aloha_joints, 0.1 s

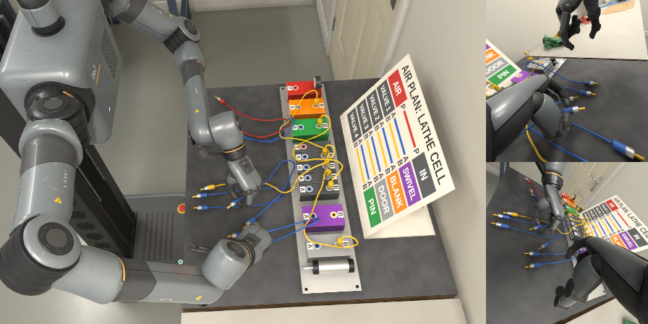R joints 84 102 -132 108 -17 24 77, 438 -347 120, 0 -1 -100, 57 82 -1, 39, tips 17 9 116, 27 84 117, 6 44 75, -13 40 67. L joints 37 21 -74 101 28 -49 50, 409 -174 49, -24 -24 -94, -73 68 1, 1, tips 16 -32 109, 24 -54 111, 6 -44 63, -13 -42 57. Torso joints 722. Base. Camera 451 -737 1137, -2 54 -84, 100 -4 -5
[0.639, 0.366, -1.290, 1.756, 0.491, -0.852, 0.875, 0.01, 0.016, -0.032, 0.109, 0.024, -0.054, 0.111, 0.006, -0.044, 0.063, -0.013, -0.042, 0.057, 1.471, 1.772, -2.305, 1.887, -0.289, 0.427, 1.350, 0.41, 0.017, 0.009, 0.116, 0.027, 0.084, 0.117, 0.006, 0.044, 0.075, -0.013, 0.040, 0.067, 0.722, 0.000, 0.000, 0.000]

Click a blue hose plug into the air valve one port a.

[0.662, 0.406, -1.292, 1.835, 0.375, -0.905, 0.868, 0.00, 0.019, -0.046, 0.101, 0.023, -0.040, 0.102, 0.006, -0.045, 0.063, -0.013, -0.043, 0.056, 1.471, 1.772, -2.305, 1.888, -0.290, 0.426, 1.352, 0.41, 0.017, 0.008, 0.116, 0.027, 0.084, 0.117, 0.006, 0.044, 0.075, -0.013, 0.040, 0.067, 0.722, 0.000, 0.000, 0.000]
